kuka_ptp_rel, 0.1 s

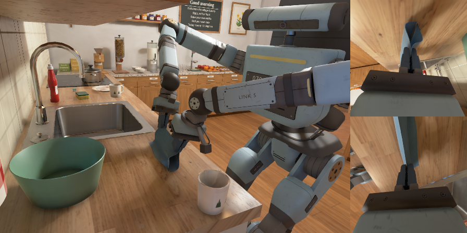R joints 115 24 -129 108 -92 36 -3, 588 -71 76, 29 31 -91, 96 -10 27, 3. L joints 103 34 -114 104 92 -46 150, 609 105 77, 22 -36 -91, 96 -10 27, 3. Torso joints 283. Camera 898 666 396, -42 -85 -33, -90 43 4

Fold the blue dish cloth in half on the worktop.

R: PTP_REL {A1 -2.49, A2 0.77, A3 1.62, A4 2.97, A5 -10.15, A6 3.45, A7 7.11}
R: GRIP(0.3)
L: PTP_REL {A1 -0.42, A2 1.02, A3 -1.35, A4 3.50, A5 -8.81, A6 1.79, A7 6.08}
L: GRIP(0.0)
SET_torso({t1 -2.1})
